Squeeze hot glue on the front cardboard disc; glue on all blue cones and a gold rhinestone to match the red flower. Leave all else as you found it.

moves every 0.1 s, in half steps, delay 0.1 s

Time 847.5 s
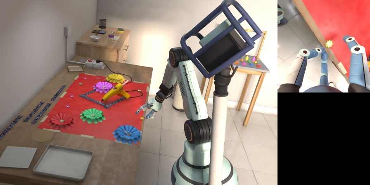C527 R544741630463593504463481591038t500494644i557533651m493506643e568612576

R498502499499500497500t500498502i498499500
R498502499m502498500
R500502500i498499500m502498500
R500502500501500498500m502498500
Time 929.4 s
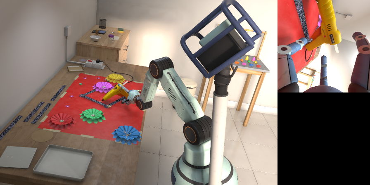C527 R508723674455521587515406530095t500443647i574543644m479512639e547632582

R426476469504486495500i484491503m499501493
R394464452505480493500t500510498i487493501m502499498
R376456438506476491500t500511492i488493501
R364450426504474489500t500511489i489494500
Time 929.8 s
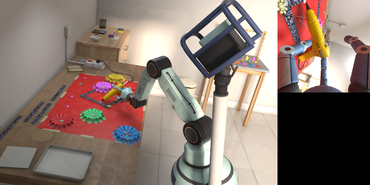C527 R487716665444520581507404528071t500458644i555532647m479512633e542628574

R368456430501476486500t500511488i489494500
R413482476488490480500t500510493i490494500
R460510525472504474500i489494500
R483518538459508473500t500504499i489494497
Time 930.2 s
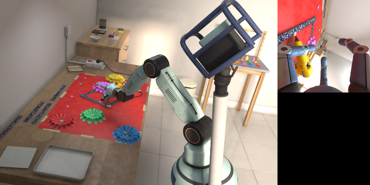C527 R466712659442535574490407537052t500471633i543525647m480512632e538625566

R487514527453508473500i490494492
R490504504451504472500t500502500i489494488
R494500487450498469500t500503500i490494489
R509506471446496463500t500504500i490494493
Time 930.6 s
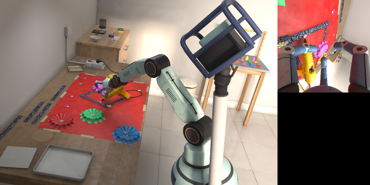C527 R464714660455570556474430567039t500474633i529517636m480512632e540625568

R526520457443496458500i491495497
R546548443439498454500t500499499i495497498m503498499
R561572438437498453500t500501500i496498499m501500500
R557566448448498462500t500501499i498499499m502499499
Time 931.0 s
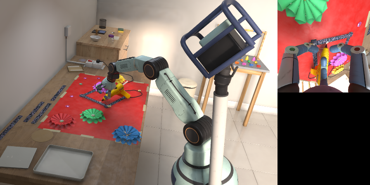C527 R474724648482597517457476587031t500476632i521512632m481511632e538633574

R544546459464498473500t500504499i496498498m504498498
R524524477481500484500t500499500i500500501m499500500
R507510492t500500501i500500501m498501501
R501504498498500499500t500499501
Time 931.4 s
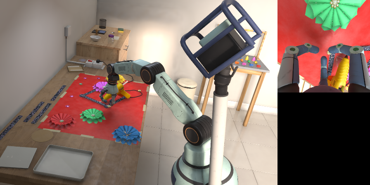C527 R480730642495600501455497589029t500477632i520512632m482511632e536640578

hold
R501504503i499499500m501500500
R502510518t500503499i496498498m504498498
R500520537t500501500i500499500m500499500
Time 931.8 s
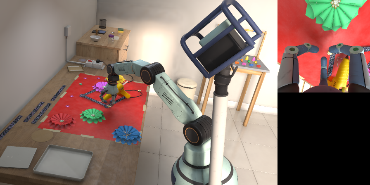C527 R480731643495600500455497589028t500477632i519511632m481511632e536641579

R500536560t500503499i497498499m502498499
R500550571t500499501i500500501m499500501
R501548546t500502499i497499499m503499499
R502538516t500500501i501501501m499501501
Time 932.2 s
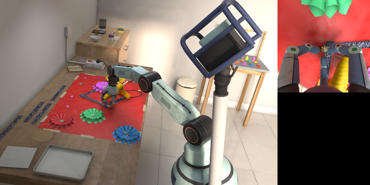C527 R481740655495600500455498589025t500479632i517510632m482510632e536660588

R500524504
R499516502
R498510499
R498504499
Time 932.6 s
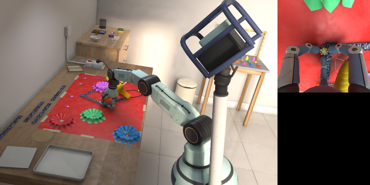C527 R481744656495600500455497589026t500479633i518511632m482511632e536662588

hold
R500502500
Ri501500501
hold
Rt500505500i497498501m504498500
hold
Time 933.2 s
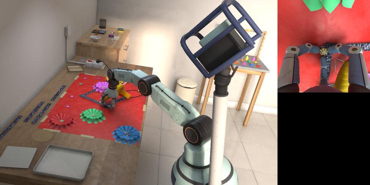C527 R481744656495600500455497589025t500480633i517510632m482510633e536662588

Rt500505499i496498500m504498500
Rt500504499i496497500m504497500
Rt500499499i496497500m504497500
Rt500500499i499499499m501499499
Rt500502498i497498497m503499497
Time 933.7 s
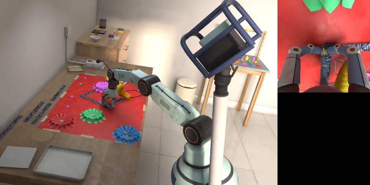C527 R480744656495600500455497589017t500483633i514508633m486507633e536662588

hold
Ri497499498
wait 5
R500500500499500497500
R500498500500500496500
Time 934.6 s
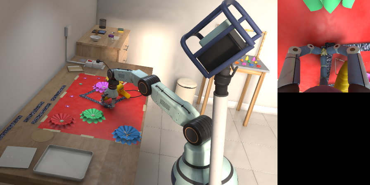C527 R481744656495600500455497589016t500484632i515508632m486508632e536663589

R500498500500500496500
R500496500500500496500
R500496500
R498494499
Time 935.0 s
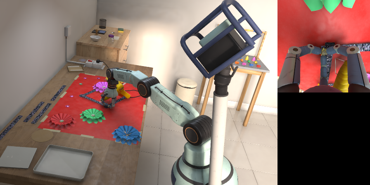C527 R481744656498600500455499589016t500484632i514508632m486508632e535666589

R500492500t500501500m502500500
R500492500i498499499
hold
hold
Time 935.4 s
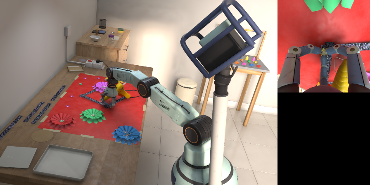C527 R481742656498600500455499589016t500484633i514508631m486508632e535665589

Ri499499499m502499498
hold
hold
R502496494
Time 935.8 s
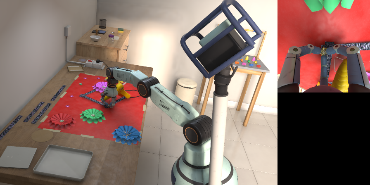C527 R481742656498600500455499589016t500484633i514508631m486509632e535666589

R507488483
R517476464
R523466447m501498499
R528462436t500502499i498499499
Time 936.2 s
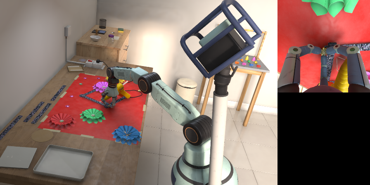C527 R483739650498600500455499589016t500484633i514508631m486509632e536648583

R533466427m502498499
R540478415499500497500
R545490404
R546496396
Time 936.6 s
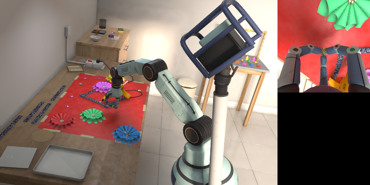C527 R491732633498600501455499589016t500484633i514508631m486507632e540626570

R547500394
R549502393499500497500
R549502393
R549502393
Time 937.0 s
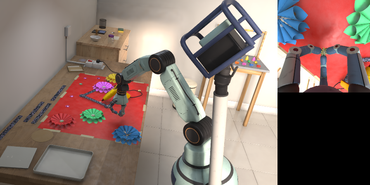C527 R501732610499600501455499589016t500484633i514508631m486507632e546612556

R547502394
R546502396
R543506403
R530522435
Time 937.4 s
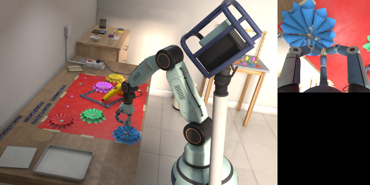C527 R511732587499600501455499589016t500484633i514508631m486507632e552603544

R515538467
R504540489
R501536496499500497500
R500524500
